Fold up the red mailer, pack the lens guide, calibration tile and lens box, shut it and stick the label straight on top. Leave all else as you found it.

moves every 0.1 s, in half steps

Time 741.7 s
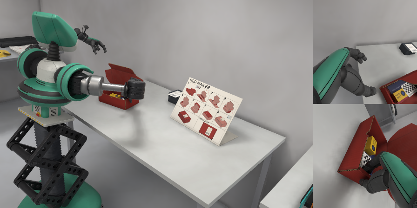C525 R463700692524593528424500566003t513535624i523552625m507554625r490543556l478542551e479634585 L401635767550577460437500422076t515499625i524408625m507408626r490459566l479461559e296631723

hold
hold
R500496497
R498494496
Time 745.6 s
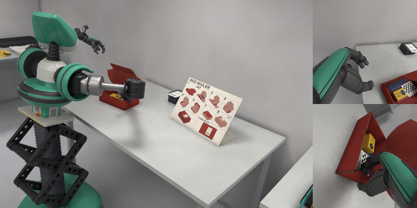C525 R463700691528593524434500575029t514523624i526566625m508567625r490541560l478540554e479633583 L401635767550577460437500422041t515482624i524426625m506426625r490459566l479461559e296631723

Rt501494500m499510500r500499503l500500504 Lt500499500i500501500m500501500r500501500l500500501
Rm499505500r500500502l500500502 Lt500500501i500499500m500498500
Ri499502500m499501500r500500502l500500502 Lt500502500r500500501
Rr500500502
Rr500500502 Li500499500
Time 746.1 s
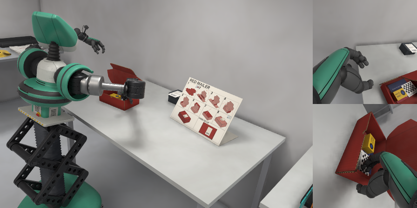C525 R463700691527593524434500575040t515519624i524574625m506574625r490541564l478540558e479633583 L401635767550577460437500422040t515480624i524426625m506425625r490460566l478461560e296631723

Rr500500502l501500501
Rr500500502
Rr500499501l500500501
Rr500499501l500499501
R500494500
R500484497
R500472497e501484496 L498502496
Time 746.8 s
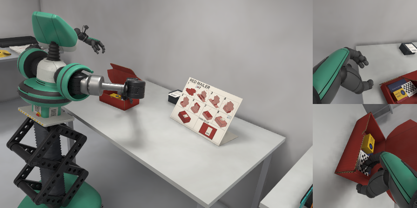C525 R463699691528593524434500575040t515519624i524574625m506574625r490540566l479539559e479633583 L401635767550577460437500422040t515480624i524426625m506425625r490460566l478461560e296631723

R498460496 L495506489503498500500
R499454494 L492512480507498497500
R503450492500502500500 L489518470508496496500
R512454487496508505500 L487524463511496495500
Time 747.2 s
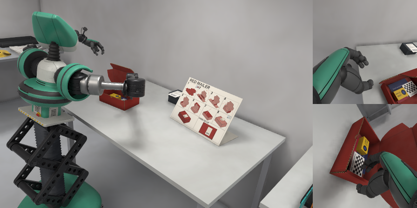C525 R463690690528593524434500575040t515519624i524574625m506574625r490540566l479539559e479629581 L400638763552577463439504421040t515480624i524426625m506425625r490460566l478461560e290631721

R527456480492516511500 L485526462511496495500
R540460472490524517500 L488526465511498495500
R546464467489528519500 L493524465511498495500
R547466465488528521500 L501526471508498496500
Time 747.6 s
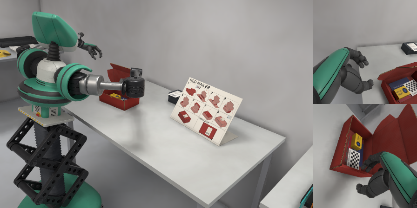C525 R470681684520597515447498585040t515519624i524574625m506574625r490540566l479539559e479627575 L398644756555578471441513420040t515480624i524426625m506425625r490460566l478461560e281632716

R549464466488528521500 L514528481505500494500
R548464468488528521500e496486478 L526530491502500494500
R548466471488528521500e496484485 L533530495504500495500
R542468479492528521500 L534530497504500495500
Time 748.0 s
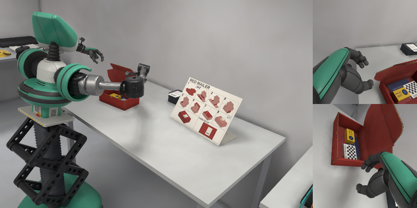C525 R479674677507600504466499594040t515519624i524574625m506574625r490540566l479539559e478625570 L402650753559577473442517421040t515480624i524426625m506425625r490460566l478461560e281633716

R534470490498528523500 L533528495505500494500
R528474498502528524500 L528530495504500495500
R526472504504528522500 L522520496
R525474506504528522500 L513512499501500498500
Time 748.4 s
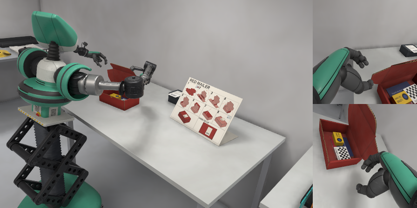C525 R485668676491599505486494599040t515519624i524574625m506574625r490540566l479539559e477625569 L409655752561575475442521421040t515480624i524426625m506425625r490460566l478461560e284635718

R524474505505528523500
R524474505505528523500
R524474505505528523500
R524476505505528523500
